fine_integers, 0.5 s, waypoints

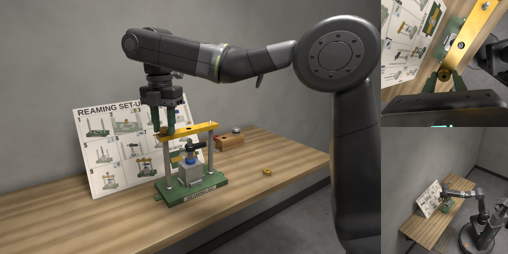R 223 502 226, 0 0 -100, -20 -98 0, 39. Base. Camera -289 275 435, 90 26 -35, 26 -96 -4
22287,50155,22609,31249,-3100,-39,3885,0,0,0

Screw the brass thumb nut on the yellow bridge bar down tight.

22329,50170,22650,28210,13831,-45,3884,10,-7,-1
